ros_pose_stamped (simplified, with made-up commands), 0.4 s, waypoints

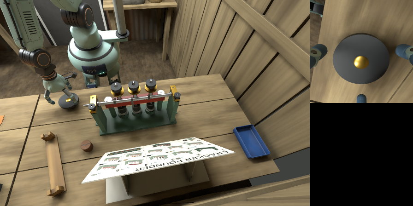R 293 -122 53, 0 0 -100, 98 -17 0, 112, tips 0 -64 147, 56 32 147, -55 32 147. Base. Camera 829 218 685, -55 14 -82, 19 98 4
pose: {position: {x: 0.2925, y: -0.1216, z: 0.0527}, orientation: {x: 0.766, y: 0.643, z: 0.002, w: 0.000}}
gripper: {position: 0.1121}
thumb: {thumb_x: 0.0000, thumb_y: -0.0641, thumb_z: 0.1466}
index: {index_x: 0.0555, index_y: 0.0322, index_z: 0.1466}
middle: {middle_x: -0.0551, middle_y: 0.0323, middle_z: 0.1468}
base: {forward: 0.0000, left: 0.0000, turn_left: 0.000}

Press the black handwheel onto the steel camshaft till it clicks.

pose: {position: {x: 0.2924, y: -0.1216, z: 0.0263}, orientation: {x: 0.766, y: 0.643, z: 0.002, w: 0.000}}
thumb: {thumb_x: 0.0000, thumb_y: -0.0641, thumb_z: 0.1467}
index: {index_x: 0.0560, index_y: 0.0323, index_z: 0.1465}
middle: {middle_x: -0.0558, middle_y: 0.0327, middle_z: 0.1469}
base: {forward: 0.0001, left: 0.0001, turn_left: 0.000}
